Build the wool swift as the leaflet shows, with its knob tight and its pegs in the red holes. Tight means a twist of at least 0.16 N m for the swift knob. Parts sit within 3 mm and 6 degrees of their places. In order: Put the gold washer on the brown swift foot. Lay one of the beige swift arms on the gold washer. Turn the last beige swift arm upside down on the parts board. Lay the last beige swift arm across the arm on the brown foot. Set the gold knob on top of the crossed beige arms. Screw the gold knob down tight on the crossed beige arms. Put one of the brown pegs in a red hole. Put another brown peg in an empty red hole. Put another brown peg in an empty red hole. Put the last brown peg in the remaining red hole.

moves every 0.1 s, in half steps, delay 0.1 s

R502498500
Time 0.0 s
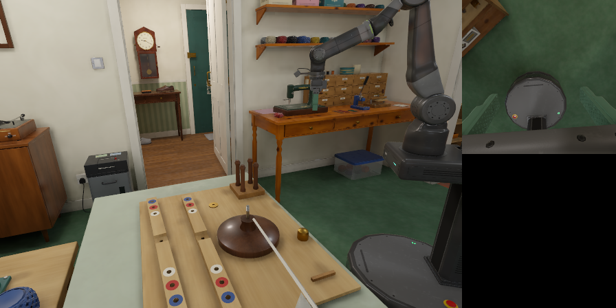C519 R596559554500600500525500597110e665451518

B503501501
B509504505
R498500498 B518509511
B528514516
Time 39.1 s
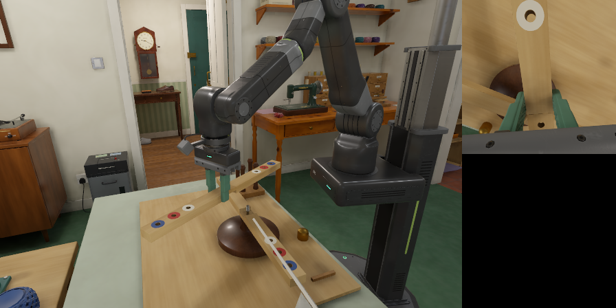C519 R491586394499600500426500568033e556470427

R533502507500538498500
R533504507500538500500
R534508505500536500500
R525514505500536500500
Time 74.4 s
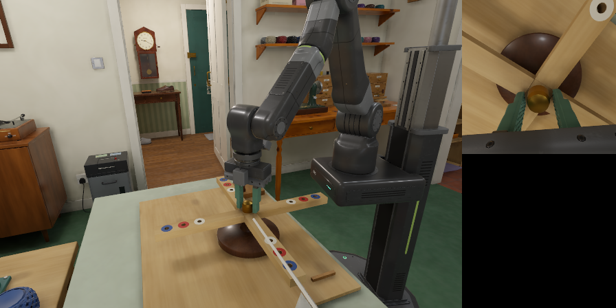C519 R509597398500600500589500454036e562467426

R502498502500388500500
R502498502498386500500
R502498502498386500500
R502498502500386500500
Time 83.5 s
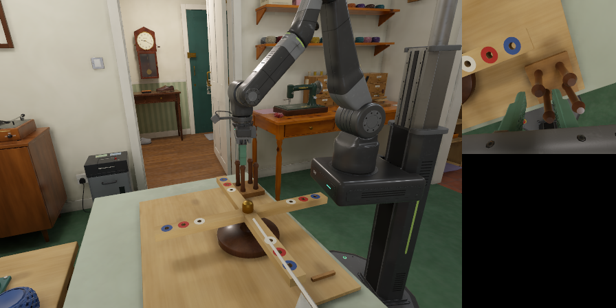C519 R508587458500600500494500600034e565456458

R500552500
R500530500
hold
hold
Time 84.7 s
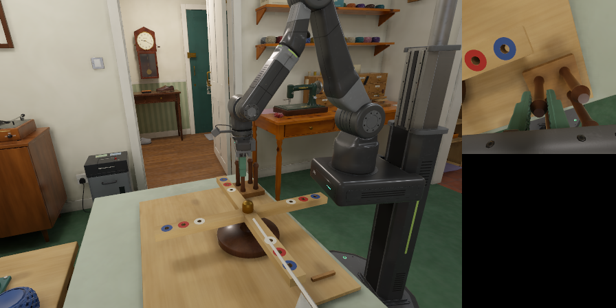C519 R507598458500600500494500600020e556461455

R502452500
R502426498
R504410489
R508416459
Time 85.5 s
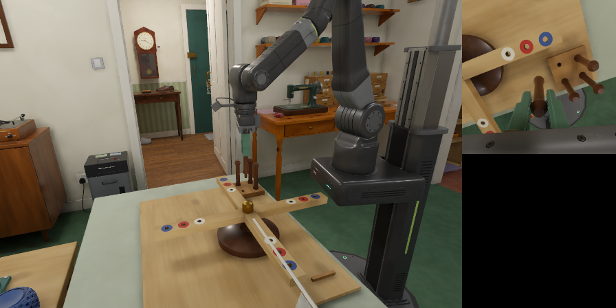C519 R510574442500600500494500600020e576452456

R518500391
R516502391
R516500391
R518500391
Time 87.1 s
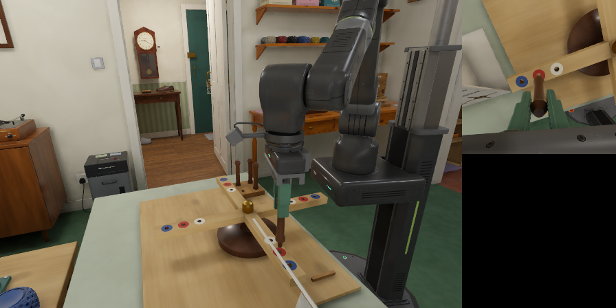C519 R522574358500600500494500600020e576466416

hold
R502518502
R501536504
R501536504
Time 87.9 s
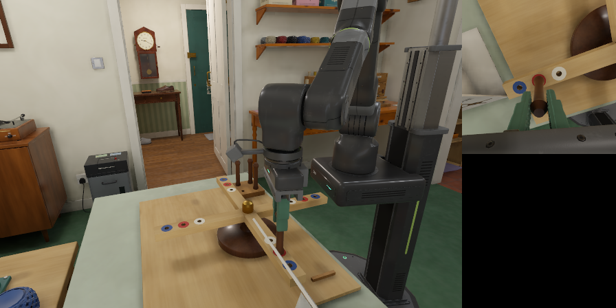C519 R522582359500600500494500600020e574469413

hold
R502498502500500500515
hold
hold
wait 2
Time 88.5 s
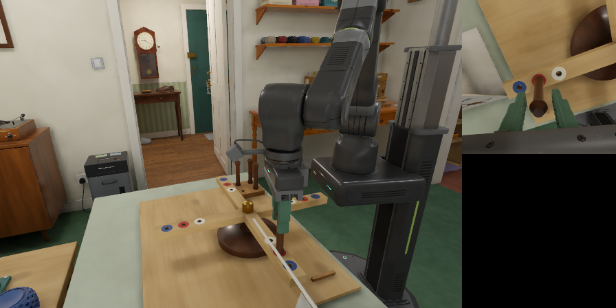C519 R522582359500600500494500600035e574469413

hold
R500480502
R499450506
R497430526
R492432560
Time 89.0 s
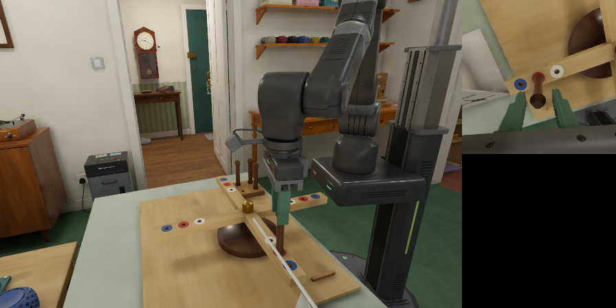C519 R522575359500600500494500600035e575467415

R488448589
R485470605
R484486609502498500500
R482496611
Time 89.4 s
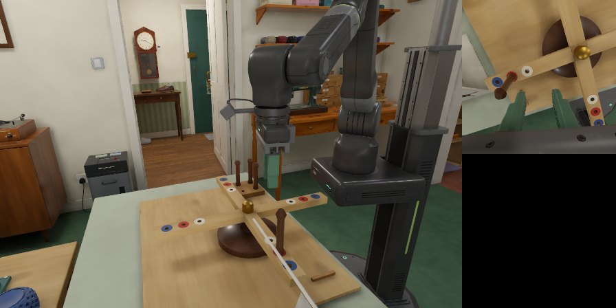C519 R519566378500600499494501600035e578459428

R482498611
R483498613
R484498611
R484498611
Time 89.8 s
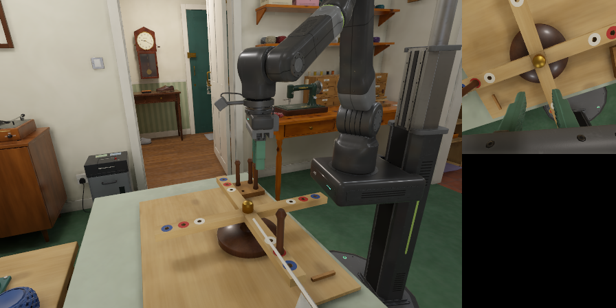C519 R515566401500600500493500600035e579454440

R484500611
R483500613
R483498613
R484498611
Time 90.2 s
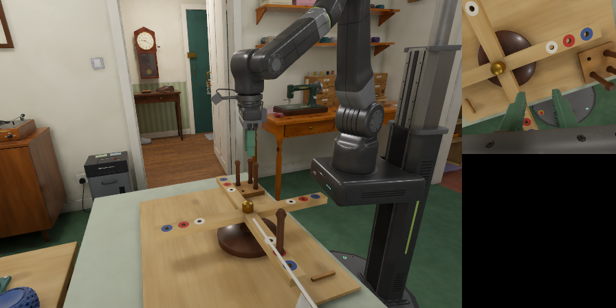C519 R511566425500600500493500600035e580452450

R482498611
R482500611
R482504611
R482510609
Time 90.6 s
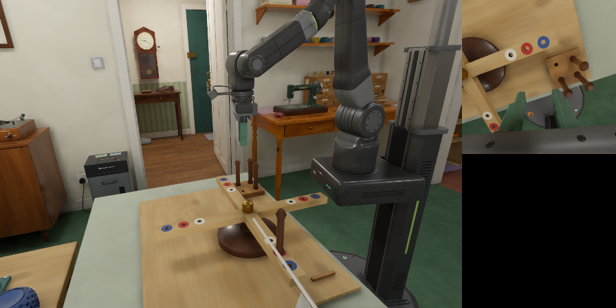C519 R507566448500600500493501600035e580450458

R484530601502498500500
R487554587
R490572559
R496578528
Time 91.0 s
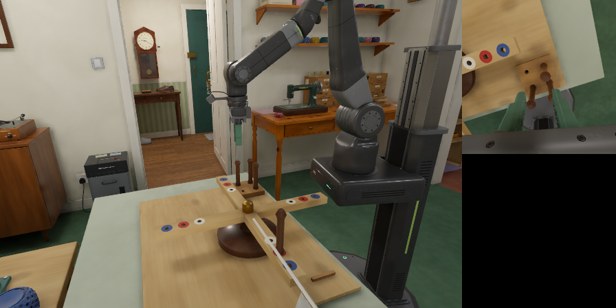C519 R504574468500600500492500600035e573452464

R501562506
R502530500
R500506500
hold
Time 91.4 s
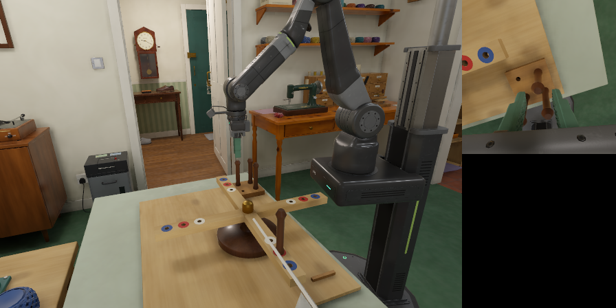C519 R503585470500600500492500600035e564456463

hold
hold
hold
R502500498
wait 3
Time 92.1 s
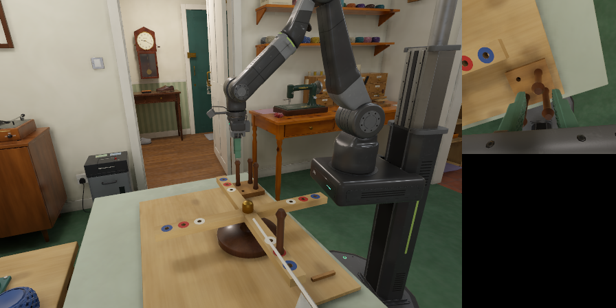C519 R503585470500600500492500600035e564456463

R502528498
R502556498
R500564498
R500552500
R502528500
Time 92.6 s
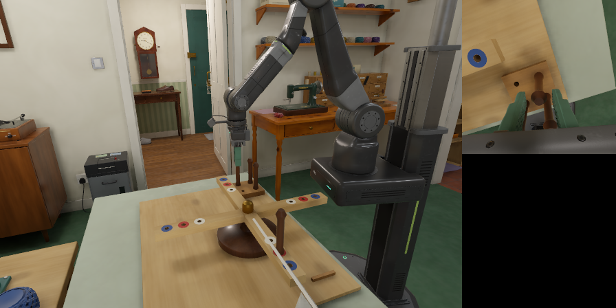C519 R503594470500600500492500600035e556460462

hold
R502498500
R502500500500500500465
hold
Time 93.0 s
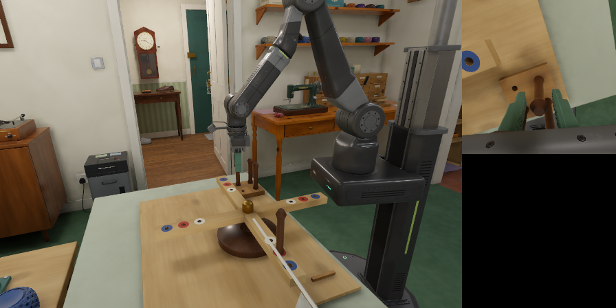C519 R503598470500600500492500600035e553462461

hold
hold
hold
hold
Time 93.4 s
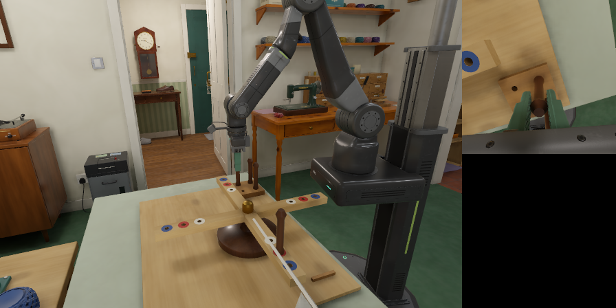C519 R503598470500600500492500600020e553462461

R502494500
R502476500
R500452498
R499424494
R493408482
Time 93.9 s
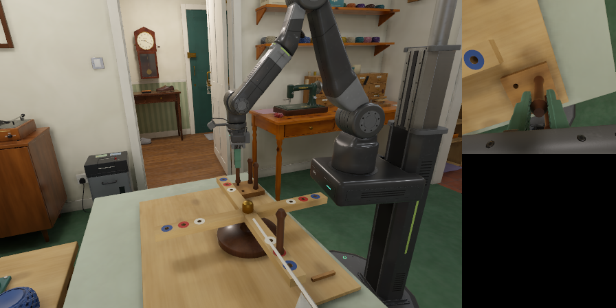C519 R503593470500600500492500600020e557459462

R483418454
R470442425
R462466405
R457482398498500500500
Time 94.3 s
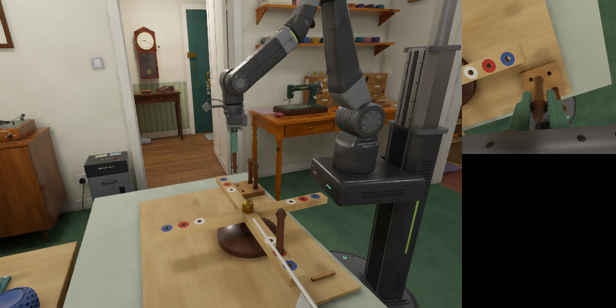C519 R500577460500600501492499600020e567455460

R457494398
R457498398
R457498398
R459498398
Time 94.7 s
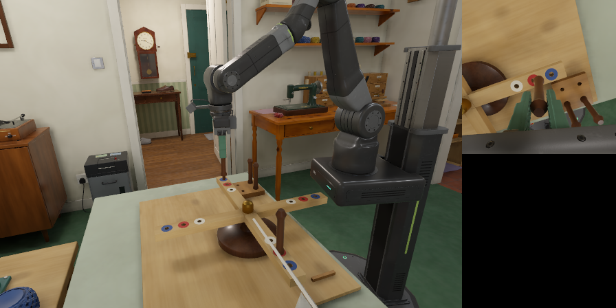C519 R490575439501600500492500600020e562459451

R459498398
R459498398
R459498398
R459498398
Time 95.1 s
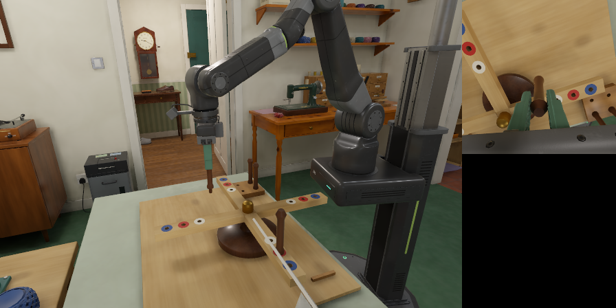C519 R481574416501600500492500600020e555465440

R459498398
R459498400
R463496411
R471496429
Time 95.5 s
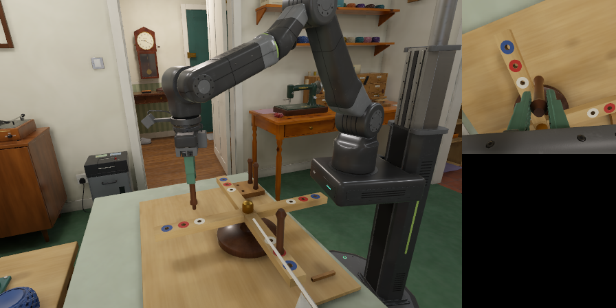C519 R472574394501600500492500600020e548475428

R486498460
R496498487
hold
hold
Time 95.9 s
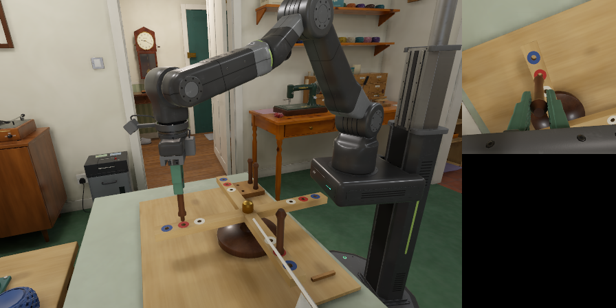C519 R468574384500600500492500600020e545481422

hold
hold
R501498504
hold
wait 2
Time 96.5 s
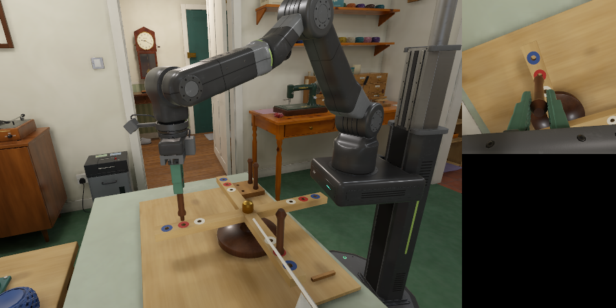C519 R468574384500600500492500600020e545481423

R503516505
R503534507
R503538507
R501528504
